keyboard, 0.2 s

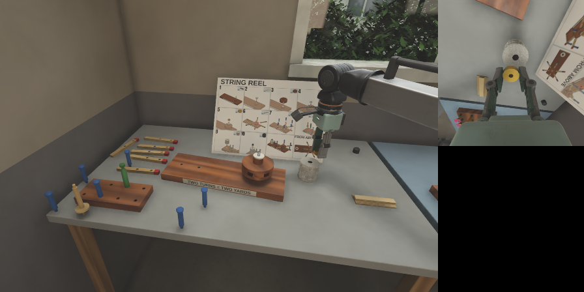R 316 381 650, 1 100 0, -9 0 100, 31. Base. Camera 494, 0 49 87, 100 0 0

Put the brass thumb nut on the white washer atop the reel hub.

> a52 r13 s8 q15 x10
